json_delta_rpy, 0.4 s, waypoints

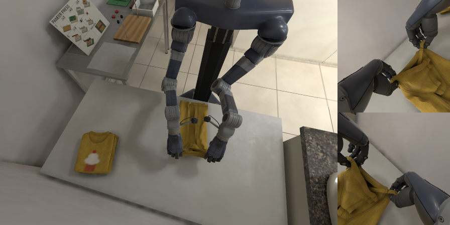R 643 -94 105, 12 11 -99, 95 26 15, 2, tips 16 41 123, 21 58 125, 4 58 124, -12 54 122, -28 55 109. L 620 60 104, 15 -5 -99, -96 23 -16, 3, tips 16 -41 122, 22 -59 125, 4 -60 124, -12 -55 122, -28 -58 109. Base. Camera 824 -82 943, -42 -13 -90, -25 97 -3

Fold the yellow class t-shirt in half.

{"right": {"position": {"x": -27.3, "y": -6.6, "z": 27.5}, "rotation": {"roll": 1.2, "pitch": -4.4, "yaw": 1.5}, "grip": 0.00, "thumb": {"thumb_x": 0.7, "thumb_y": 6.7, "thumb_z": -2.3}, "index": {"index_x": -0.5, "index_y": -5.9, "index_z": -2.0}, "middle": {"middle_x": 0.1, "middle_y": -1.9, "middle_z": -0.8}, "ring": {"ring_x": 0.0, "ring_y": 0.8, "ring_z": 0.0}, "little": {"little_x": 0.1, "little_y": 0.0, "little_z": 0.0}}, "left": {"position": {"x": -28.8, "y": -3.3, "z": 27.4}, "rotation": {"roll": -0.2, "pitch": -4.4, "yaw": 0.1}, "grip": 0.00, "thumb": {"thumb_x": -0.1, "thumb_y": -4.8, "thumb_z": -1.4}, "index": {"index_x": -0.4, "index_y": 5.4, "index_z": -1.8}, "middle": {"middle_x": 0.1, "middle_y": 1.2, "middle_z": -0.8}, "ring": {"ring_x": 0.0, "ring_y": -0.4, "ring_z": -0.1}, "little": {"little_x": 0.1, "little_y": 0.0, "little_z": 0.0}}, "base": {"forward": 0.0, "left": -0.2, "turn_left": 0.0}}
